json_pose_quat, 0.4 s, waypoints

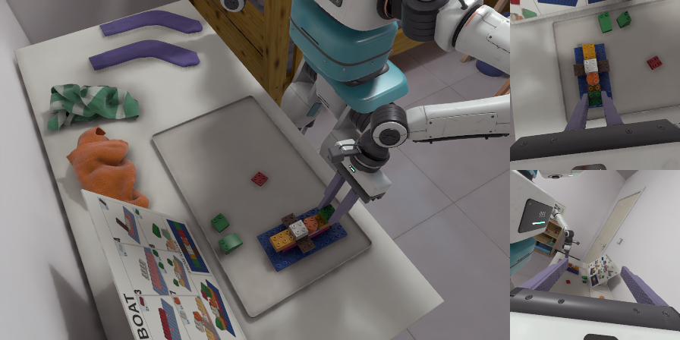R 347 -195 396, 21 97 -7, 91 -17 38, 128. L 322 392 70, 31 0 -95, -1 -100 0, 30. Base. Camera 667 667 814, -28 -50 -82, -88 48 0
{"right": {"position": [0.347, -0.195, 0.396], "rotation": [0.318, -0.471, -0.560, -0.603], "gripper": 0.128}, "left": {"position": [0.322, 0.392, 0.070], "rotation": [0.001, -0.988, 0.006, -0.155], "gripper": 0.030}, "base": [0.000, 0.000, 0.000]}

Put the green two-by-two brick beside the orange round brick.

{"left": {"gripper": 0.049}}
